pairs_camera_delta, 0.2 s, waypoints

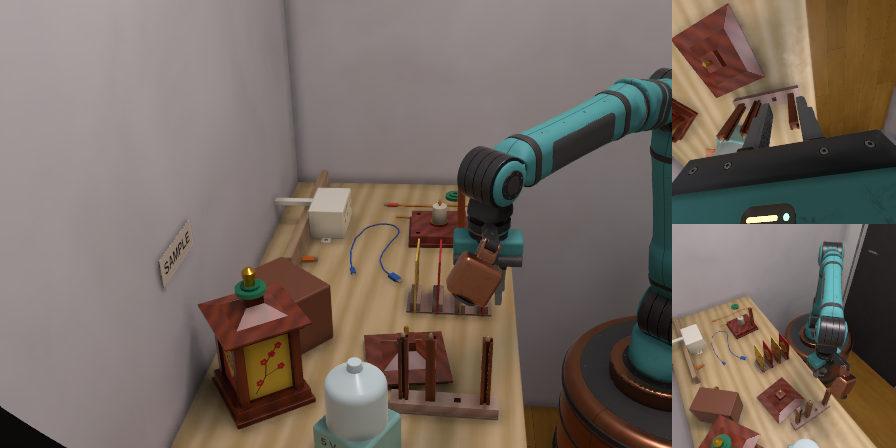R 255 123 1296, 5 88 47, 99 3 -16, 32. Camera 1723, -5 -89 -46

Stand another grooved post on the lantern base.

position x=-3 y=+46 z=-38 rotation rx=+0.1 ry=+0.4 rz=+0.2
